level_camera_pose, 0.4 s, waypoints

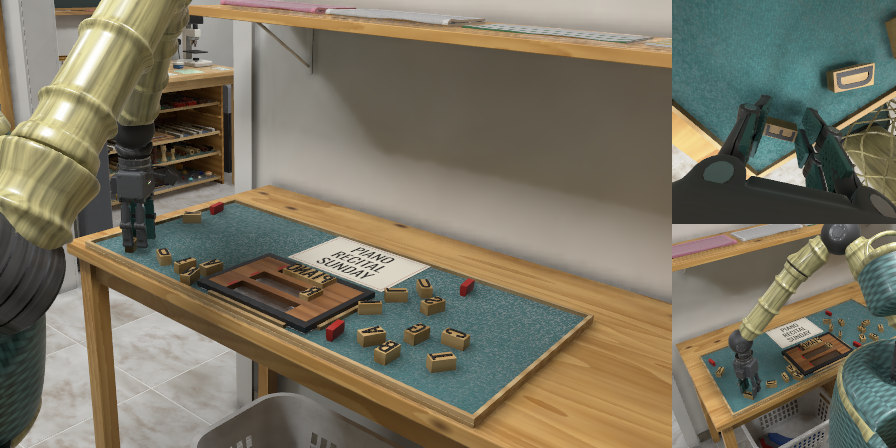R -399 557 1446, 1 100 -1, -8 -1 -100, 41. Camera 601, 1 34 94, 100 -4 0
R400639612501600499492499400041

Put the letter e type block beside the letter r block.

R400634611501600499493499400031
